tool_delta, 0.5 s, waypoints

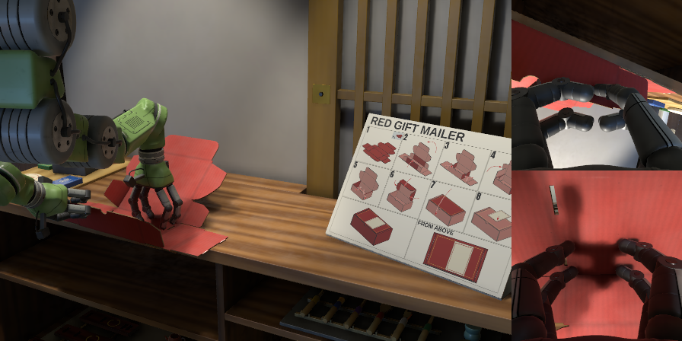R -250 555 1348, 1 100 2, -86 0 51, 51, tips 18 -33 146, 18 34 146, -18 33 146, -18 -34 146. L -427 519 1311, 35 56 75, -93 27 23, 0, tips -1 3 147, 18 -11 108, -18 -11 108, -18 11 108. Base. Camera 572, 0 31 95, 100 2 0

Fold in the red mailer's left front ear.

R505498515501500499518t500493501i500510503m500500500r500500500 L508539501494519511500t500498500i500500500m500499500r500500500 B500500500
